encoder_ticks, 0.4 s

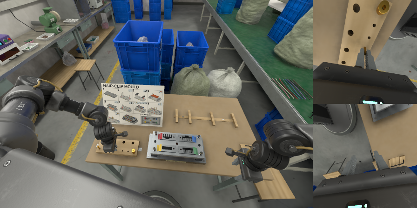R joints 88 42 -120 129 -66 -20 78, 363 -279 185, 0 0 -100, 100 9 0, 52. L joints 70 51 -122 114 -49 -30 -105, 333 342 65, 0 0 -100, -94 -33 0, 7. Torso joints 909. Base. Camera 125 23 801, 63 19 -75, 29 -96 0
3044,2525,687,3515,1299,1815,2936,52,2842,2626,661,3349,1490,1710,857,7,909,0,0,2048

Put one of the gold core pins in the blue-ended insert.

3044,2525,687,3515,1298,1815,2936,52,2877,2640,666,3396,1446,1715,895,0,909,0,0,2048
